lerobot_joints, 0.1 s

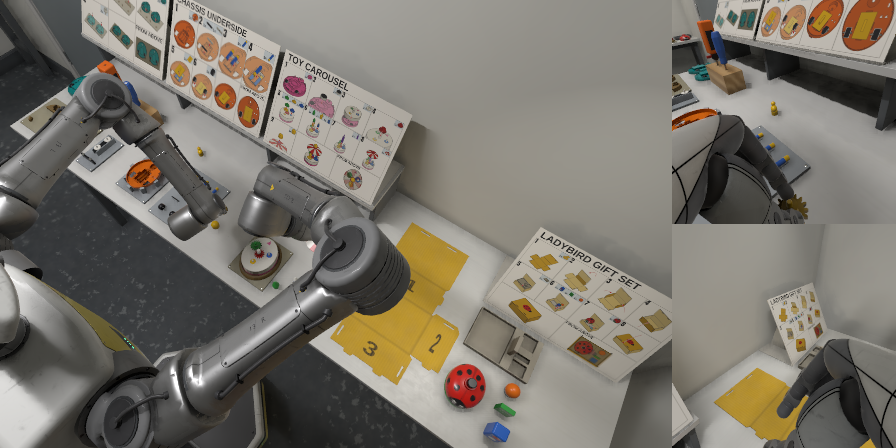R joints 115 52 -114 116 -113 83 -9, 604 -200 1144, 48 12 -87, 30 -95 3, 12, tips 15 31 134, 16 71 136, 7 47 80, -11 44 71. L joints 88 36 -117 110 -136 83 8, 560 183 900, 43 -17 -89, -36 -93 0, 4, tips 16 -35 134, 17 -63 135, 7 -49 68, -12 -46 60. Torso joints 823. Base. Camera 201 -449 2015, 41 24 -88, 57 -82 4
{"right_j1.pos": 115.2, "right_j2.pos": 51.8, "right_j3.pos": -114.1, "right_j4.pos": 116.1, "right_j5.pos": -113.0, "right_j6.pos": 82.6, "right_j7.pos": -8.8, "right_grip.pos": 12, "right_thumb_x.pos": 15.2, "right_thumb_y.pos": 30.5, "right_thumb_z.pos": 134.4, "right_index_x.pos": 16.5, "right_index_y.pos": 71.0, "right_index_z.pos": 135.5, "right_middle_x.pos": 7.0, "right_middle_y.pos": 46.6, "right_middle_z.pos": 79.9, "right_ring_x.pos": -10.6, "right_ring_y.pos": 43.8, "right_ring_z.pos": 71.1, "left_j1.pos": 87.5, "left_j2.pos": 35.6, "left_j3.pos": -117.4, "left_j4.pos": 110.0, "left_j5.pos": -136.1, "left_j6.pos": 83.2, "left_j7.pos": 8.4, "left_grip.pos": 4, "left_thumb_x.pos": 16.0, "left_thumb_y.pos": -35.2, "left_thumb_z.pos": 134.4, "left_index_x.pos": 17.2, "left_index_y.pos": -62.7, "left_index_z.pos": 135.2, "left_middle_x.pos": 6.9, "left_middle_y.pos": -48.8, "left_middle_z.pos": 68.0, "left_ring_x.pos": -11.6, "left_ring_y.pos": -46.3, "left_ring_z.pos": 60.2, "t1.pos": 822.9, "forward.pos": 0.0, "left.pos": 0.0, "turn_left.pos": 0.0}

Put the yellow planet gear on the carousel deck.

{"right_j1.pos": 115.1, "right_j2.pos": 51.8, "right_j3.pos": -114.1, "right_j4.pos": 116.1, "right_j5.pos": -113.2, "right_j6.pos": 82.6, "right_j7.pos": -8.7, "right_grip.pos": 11, "right_thumb_x.pos": 15.3, "right_thumb_y.pos": 29.9, "right_thumb_z.pos": 134.4, "right_index_x.pos": 16.4, "right_index_y.pos": 70.3, "right_index_z.pos": 135.5, "right_middle_x.pos": 6.9, "right_middle_y.pos": 46.6, "right_middle_z.pos": 79.8, "right_ring_x.pos": -10.6, "right_ring_y.pos": 43.9, "right_ring_z.pos": 70.4, "left_j1.pos": 87.3, "left_j2.pos": 29.3, "left_j3.pos": -115.1, "left_j4.pos": 110.1, "left_j5.pos": -134.5, "left_j6.pos": 87.2, "left_j7.pos": 9.9, "left_grip.pos": 0, "left_thumb_x.pos": 16.9, "left_thumb_y.pos": -44.1, "left_thumb_z.pos": 131.7, "left_index_x.pos": 18.5, "left_index_y.pos": -54.6, "left_index_z.pos": 133.1, "left_middle_x.pos": 6.9, "left_middle_y.pos": -48.2, "left_middle_z.pos": 68.3, "left_ring_x.pos": -11.1, "left_ring_y.pos": -45.9, "left_ring_z.pos": 60.5, "t1.pos": 823.8, "forward.pos": 0.0, "left.pos": 0.1, "turn_left.pos": 0.0}
